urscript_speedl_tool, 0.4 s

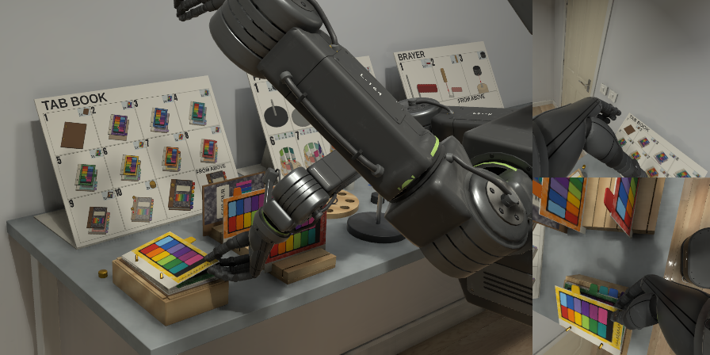R -64 563 1111, -94 33 4, 32 90 30, 0, tips 14 35 105, 17 47 106, 5 45 106, -10 40 102, -23 41 92. L -82 153 1218, -15 53 84, 98 0 18, 81, tips 13 10 103, 18 -89 104, 3 -90 105, -11 -90 102, -24 -88 86. Base. Camera 643, 2 35 94, 100 -4 0

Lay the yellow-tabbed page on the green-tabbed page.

speedl(in_tool([0.000, 0.000, 0.000, 0.00, 0.00, 0.00]), a=5) # right
rq_move(238) # right
set_thumb([-0.001, -0.011, 0.001]) # right
set_index([0.001, 0.014, 0.001]) # right
set_middle([0.003, 0.009, -0.001]) # right
set_ring([0.000, 0.012, 0.000]) # right
set_little([0.000, 0.012, 0.000]) # right
speedl(in_tool([0.000, 0.000, 0.000, 0.00, 0.00, 0.00]), a=5) # left
rq_move(0) # left
set_thumb([0.000, 0.000, 0.000]) # left
set_index([0.000, 0.000, 0.000]) # left
set_middle([0.000, 0.000, 0.000]) # left
set_ring([0.000, 0.000, 0.000]) # left
set_little([0.000, 0.000, 0.000]) # left
set_base([0.000, 0.000, 0.000])
